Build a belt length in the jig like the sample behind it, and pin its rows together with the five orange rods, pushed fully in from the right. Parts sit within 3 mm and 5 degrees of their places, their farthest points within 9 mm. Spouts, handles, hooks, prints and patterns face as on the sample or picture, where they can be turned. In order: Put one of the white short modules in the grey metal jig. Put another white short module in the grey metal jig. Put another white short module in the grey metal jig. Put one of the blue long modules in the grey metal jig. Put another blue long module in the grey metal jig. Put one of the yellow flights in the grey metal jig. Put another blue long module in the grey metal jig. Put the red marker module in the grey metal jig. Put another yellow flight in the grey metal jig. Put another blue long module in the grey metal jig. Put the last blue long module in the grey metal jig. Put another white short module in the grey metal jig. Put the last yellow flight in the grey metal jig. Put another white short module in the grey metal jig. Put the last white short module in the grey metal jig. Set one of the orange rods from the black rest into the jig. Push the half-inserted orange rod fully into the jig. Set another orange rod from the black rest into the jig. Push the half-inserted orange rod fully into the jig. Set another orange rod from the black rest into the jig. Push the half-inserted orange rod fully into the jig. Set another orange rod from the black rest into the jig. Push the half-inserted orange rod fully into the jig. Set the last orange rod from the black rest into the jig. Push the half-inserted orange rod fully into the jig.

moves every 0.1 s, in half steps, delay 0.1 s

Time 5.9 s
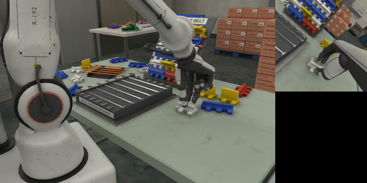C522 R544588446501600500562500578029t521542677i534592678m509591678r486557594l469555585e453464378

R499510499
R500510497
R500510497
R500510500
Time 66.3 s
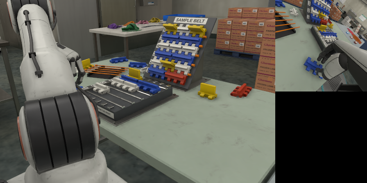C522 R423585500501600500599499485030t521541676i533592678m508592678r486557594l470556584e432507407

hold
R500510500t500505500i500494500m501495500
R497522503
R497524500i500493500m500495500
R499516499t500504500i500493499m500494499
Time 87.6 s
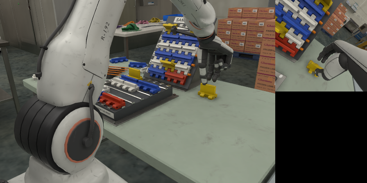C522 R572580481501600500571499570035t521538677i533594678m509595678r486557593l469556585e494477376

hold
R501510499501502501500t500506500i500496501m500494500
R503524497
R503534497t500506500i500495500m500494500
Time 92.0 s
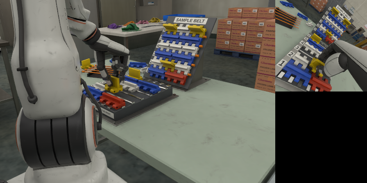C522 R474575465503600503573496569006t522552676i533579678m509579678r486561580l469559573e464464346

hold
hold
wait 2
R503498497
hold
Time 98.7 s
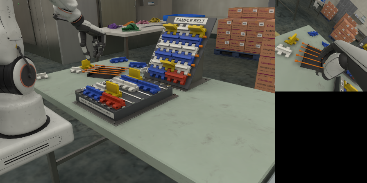C522 R435568559502600502562497578030t521541677i534591678m509592677r486557594l470555585e396464438

B507561500
B507556500
B506552501
B505547500
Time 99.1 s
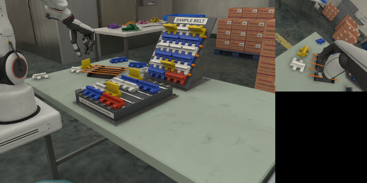C522 R419568580502600502562497578030t521541677i534591678m509592677r486557594l470555585e380464458

B505542500
B505536500
B504529500
B503523500
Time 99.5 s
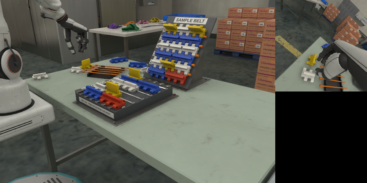C522 R409568592502600502562497578030t521541677i534591678m509592677r486557594l470555585e372464469

B502517500
B501509500
hold
hold
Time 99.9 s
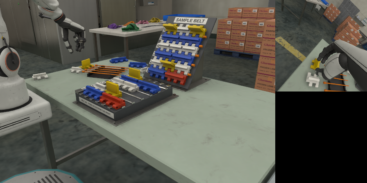C522 R405568599502600502562497578030t521541677i534591678m509592677r486557594l470555585e368464475

hold
hold
R524494500
R554490501
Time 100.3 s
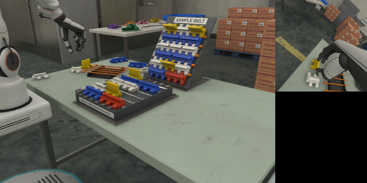C522 R405568598502600502562497578030t521541677i534591678m509592677r486557594l470555585e368464475

R582498502500496500500
R599508504500492500500
R611514504500490500500
R612514502500488500500
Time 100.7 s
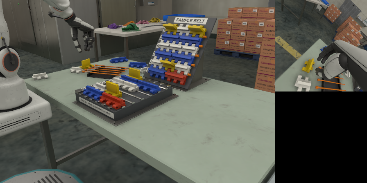C522 R424568600501600502559498581030t521541677i534591678m509592677r486557594l470555585e373465482

R609514502501486499500
R611516504501486499500
R611516504501488499500
R613516504501488499500
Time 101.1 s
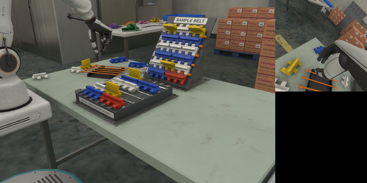C522 R448572601500600501550499587030t521541677i534591678m509592677r486557594l470555585e383468492

R611516504501486499500
R611518504501486499500
R606518503501488499500
R605518504501488499500
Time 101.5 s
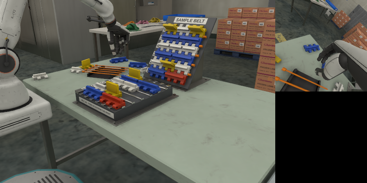C522 R470576602500600501541499591030t521541677i534591678m509592677r486557594l470555585e395474499

R602522504501488499500
R596528504501490499500
R571532503
R545530501
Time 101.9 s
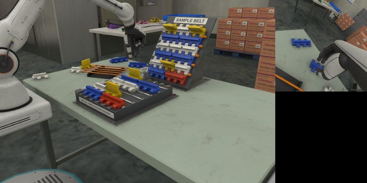C522 R495582603500600500533500595030t521541677i534591678m509592677r486557594l470555585e414488507

R520516499501500499500
hold
hold
R497498500
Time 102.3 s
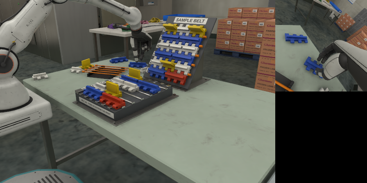C522 R499586603500600501532499595030t521541677i534591678m509592677r486557594l470555585e416490508

hold
hold
hold
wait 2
R496508496t500505500i500495500m500496500
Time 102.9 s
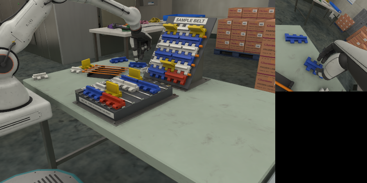C522 R499586603500600501532499595030t521541677i534591678m509592677r486557594l470555585e416490508

R493516496500498500500
R494520497t500505500i500495500m500496500
R499516499t500504500i500495500m500496500
R500514497t500504500i500495500m500496500
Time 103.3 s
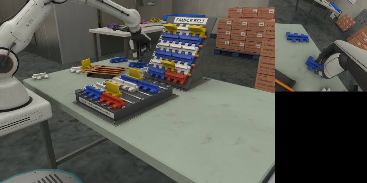C522 R498589603500600501532499595020t521546677i534586678m509588677r486557594l470555585e416490508

R500508497t500504500i500494500m500496500
Rt500504500i500494500m500496500
Rt500504500i500500499m500496500
R499500499t500499500i500501499m500496500
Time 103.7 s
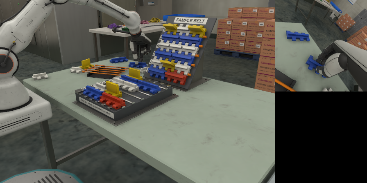C522 R498591603500600501532499595011t522550677i534581679m509583678r486557594l470555585e417491509

Rm500496500
Rt500505499i500497500m500499500
Rt501514496i499493499m499497498r500501497l501501497
Rt502520494i498490498m499495497r500500496l501501496
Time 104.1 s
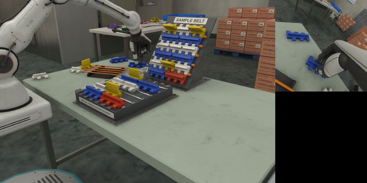C522 R498591603500600501532499595009t522550677i534580678m509580678r486557594l470555585e417491509

Rt502520493i498491496m499493496r500500496
Rt502519494r500500496l501501496
R499492499i498490496m500492496r500500496
R500480497m500492497r500501496l501501497
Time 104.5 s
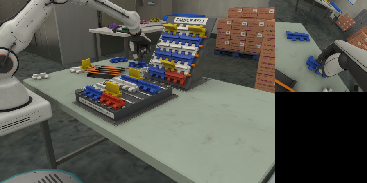C522 R498591603500600501532499595006t521552676i534580678m508580677r486557589l470556580e417491509

R498456487r500501496l500501497
R495438473
R489430449501504499500r499501496l500501497
R485438424500508500500
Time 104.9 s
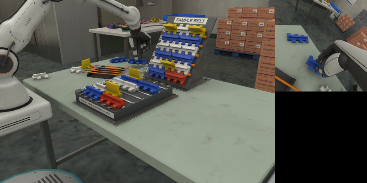C522 R498583600500600501532499595006t521553676i534580678m509580678r486558584l470558576e414487506

R483450406500510500500r499501497l500501497
R480464400499510501500
R480474395499512501500r500502498l500501498
R479478396499514501500
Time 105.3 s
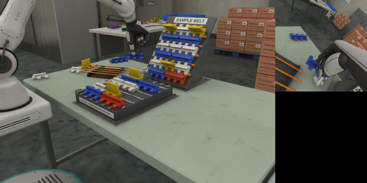C522 R494572582501600502538498592006t521553676i534580678m509580678r486559581l469559573e404476493

R477480395499514501500
R480478395499512501500
R480480395499512501500
R481482396499512501500
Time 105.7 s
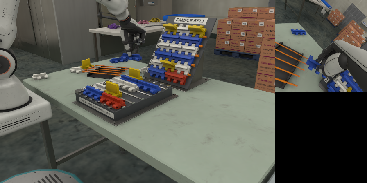C522 R489567556502600503549496587006t521553676i534580678m509580678r486560580l469560572e388467479

R478480393497512500500
R479480396496512502500
R480480395497514503500
R481480396499514501500
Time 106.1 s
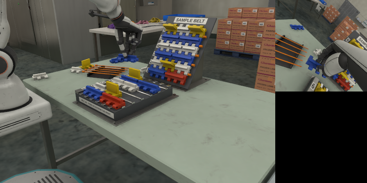C522 R485563533503600503557496582006t521553676i534580678m509580678r486560580l469560572e375464471

R481480396497512500500
R479482396497512503500
R478488393497512503500
R477496395499512501500
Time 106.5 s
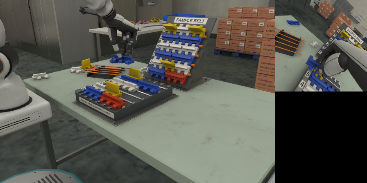C522 R480559511503600504565495576006t521553676i534580678m509580678r486560580l469560572e362463468

R474512398497512500500
R472532406496512502500
R471552425497510503500
R474562446
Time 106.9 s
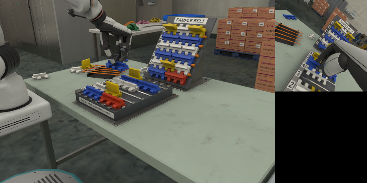C522 R475562492504600504571495570006t521553676i534580678m509580678r486560580l469560572e356464469

R480556468
R488544484
R494522495
hold
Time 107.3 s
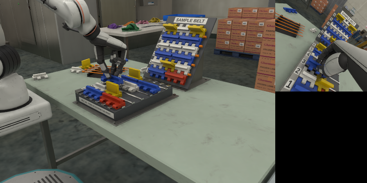C522 R471574484503600503572496569006t521553676i534580678m509580678r486560580l469560572e358464469

hold
hold
R500498500500502500500
hold
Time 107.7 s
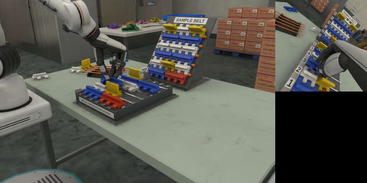C522 R471574484503600503572496569006t521553676i534580678m509580678r486560580l469560572e358464469

R501500499
R506504497499502499500
R508506497
R506506500499502499500
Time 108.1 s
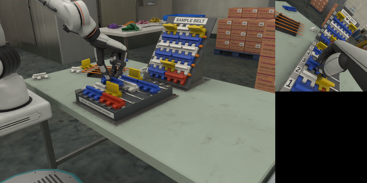C522 R471575483503600502573496568006t521553676i534580678m509580678r486560580l469560572e358464469

R503506500
R500508500t501517495m499491496r499501499
R499508499
R499508499
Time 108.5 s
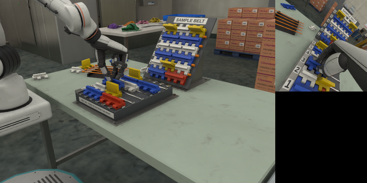C522 R472577483504600502574496567006t521553677i534579678m509580678r486561579l469560572e360463469

R499508501
R499508501
R500508500
R500508500
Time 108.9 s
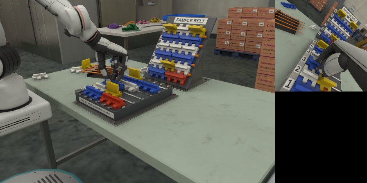C522 R472579483504600502574496567006t521552677i534579678m509580678r485561579l469560572e361463469

R500508500
R500506500
hold
hold
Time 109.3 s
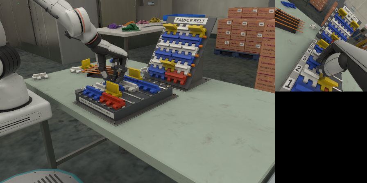C522 R472580483504600502574496567006t521553677i534579678m509580678r485561579l469560572e362463469

Rt501512496i499493498m500494497
R500498500t500504499i500498499m500498499
R500496500t500499500i500501500m500501500
R500494500t500499500i500502500m500501500
R499486499t500498500i500502500m500502500
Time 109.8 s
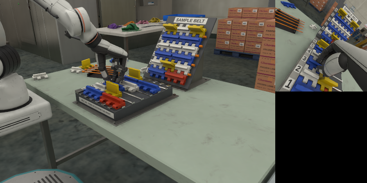C522 R472580483504600502574496567009t521551677i534581678m509582678r485561579l469560572e362463469

R499476504t500498500i500502500m500502500
R499464521t500494500i500506500m500506500r500499502l500499502
R499456543500498500500t500489500i500511500m500511500r500498506l500499504
R499462572500492500500t500489500i500511500m500511500r500498505l501498506
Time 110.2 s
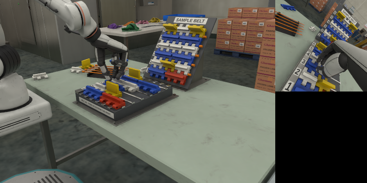C522 R472572488504600502574496568022t521545677i534587678m509588678r485559582l468559574e357464469

R497480595500486500500r500498509l502497508
R496494608500482500500r500500506l501498505
R496502611500476500500t501500500r500500505l500500504
R498506609501474501500r500500503l500500502
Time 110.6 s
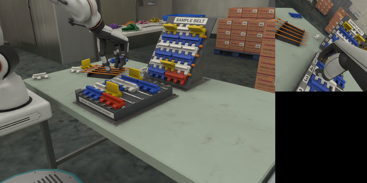C522 R471570507504600500566497575036t521537677i534595678m509595678r486558590l469556581e357464467

R498510612501472501500r500500503l501500502
R498510609503472500500r500500502
R496510611503474500500r500499502l501499501
R498508609504474501500l500499501
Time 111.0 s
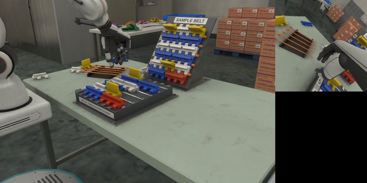C522 R471572532502600500549499587036t522538677i534595678m509595678r486558593l470556583e369463469

R498508609504472501500
R497510606503474500500
R496510608503474500500
R496508611504474501500
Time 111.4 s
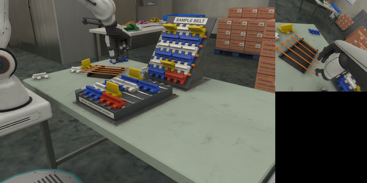C522 R470574556502600500530500595036t522538677i534595678m509595678r486557594l469555584e381465476

R498508609504474501500
R499508608504474498500
R498510609503472500500
R498510609504474501500
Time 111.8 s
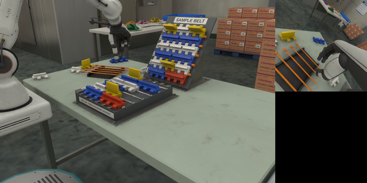C522 R470576584501600500507500600036t522538677i534595678m509595678r486557594l469555584e397472492

R499510608504474501500
R498508609503474500500
R498510609503474500500
R498510609503474500500
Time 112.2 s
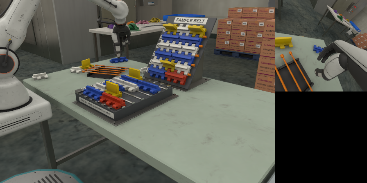C522 R469578608500600499487501599036t522538677i534595678m509595678r486557594l469555584e407483507

R498512609503474500500
R499516605504480501500
R501522596504488501500
R502528569
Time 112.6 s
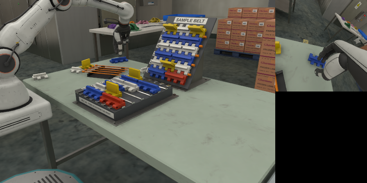C522 R468581629499600499473501596036t522538677i534595678m509595678r486557594l469555584e414498520

R500528544504498498500
R501516520
hold
R503498497
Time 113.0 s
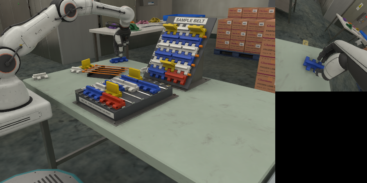C522 R468586637500600500471500596036t522538677i534595678m509595678r486557594l469555584e417510528

hold
hold
hold
R501498496
hold
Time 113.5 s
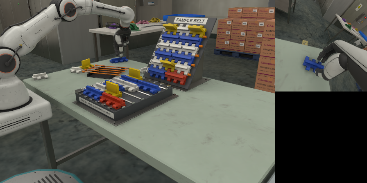C522 R468586637500600501471499596036t522538677i534595678m509595678r486557594l469555584e417510528

hold
R500498497
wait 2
R490506499t500506500i500495500m500495500
R482516499
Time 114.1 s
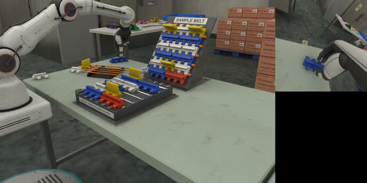C522 R469586637500600501471499596036t522538677i534595678m509595678r486557594l469555584e416509528

R486518501t500506500i500495500m500495500
R494516497t500505500i500495500m500495500
R500508497t500505500i500495500m500495500
R500502497501498501500t500505500i500495500m500495500
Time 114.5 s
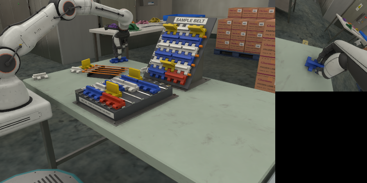C522 R466590637500600501471499596023t522545677i534589678m509589678r486557594l469555584e416509528

R499500499t499505500i500495500m500495500
R500504497t499505500i500495500m500495500
R500502497t500505500i500494500m500495500
Rt500500499i499494500m500500499
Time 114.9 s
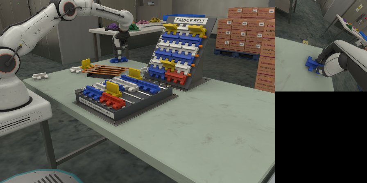C522 R466591638500600501470499596011t521550677i534582678m509583678r486557594l469555584e416509528

Rt500500499i499494500m500500499
Rt500507498i499498499m500496499l501500500
Rt501515496i499496498m500493498r500501497l501501498
Rt502522494i498493497m500491497r500500496l501501496
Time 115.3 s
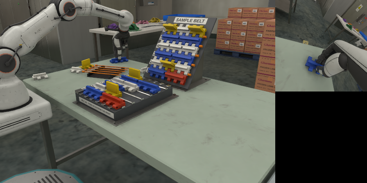C522 R466591638499600501470499596009t521550677i534578679m509582678r486557594l469555584e416509528

Rt502522493i498491496m499491496r500500496
Rr500500496l501501496
Rm499490496r500500496l501501497
R499492499r500501496l501501497
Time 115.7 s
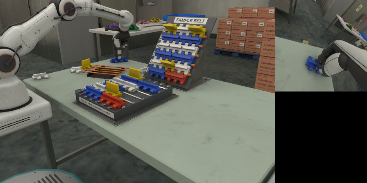C522 R466591637499600501470499596006t521553677i534579678m509582678r486557589l470557580e416509528

R498480496r500501496l500501497
R502454486
R506434470500502500500r500501496l500501497
R512432440500506500500
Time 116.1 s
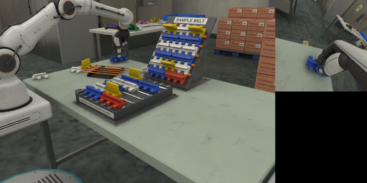C522 R467585636500600501471499596006t521553677i534579678m509582678r486558584l470558576e415505525

R515442413500510500500r500501497l500501497
R518456397500516500500r499502498
R518470394499520501500
R518480389499522501500
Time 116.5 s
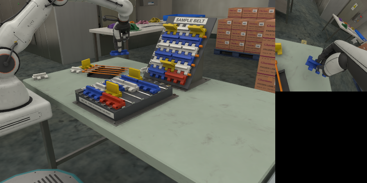C522 R470574617500600502480498598006t521553677i534579678m509582678r486560580l469559573e409487510

R519484390497522500500m499490495r500502499
R519484390497524500500
R519484390499524501500
R518486389499524501500
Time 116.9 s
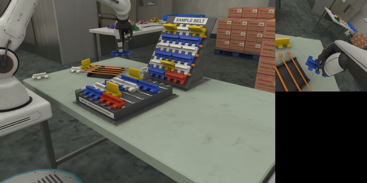C522 R474571596500600502496498600006t521553677i534579678m508581678r486561580l469559572e404477499

R518486392496524502500
R518486389496524502500
R521486389497522500500
R521486392497522500500
